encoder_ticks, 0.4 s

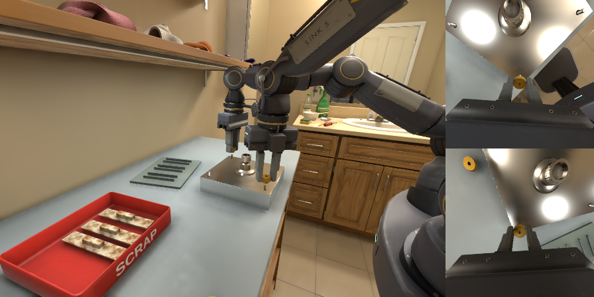R joints -26 72 11 31 -28 88 -150, 608 74 83, 0 0 -100, -8 100 0, 24. L joints -45 25 -42 110 -5 53 149, 411 180 83, 1 0 -100, -62 -78 0, 24. Torso joints 461. Base. Camera 185 593 301, 63 -71 -31, -74 -68 3
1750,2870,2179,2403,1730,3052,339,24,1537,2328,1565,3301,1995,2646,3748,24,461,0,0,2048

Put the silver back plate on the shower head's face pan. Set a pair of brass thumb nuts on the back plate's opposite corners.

1755,2871,2178,2421,1728,3032,340,18,1547,2340,1569,3308,2001,2627,3741,18,461,0,0,2048
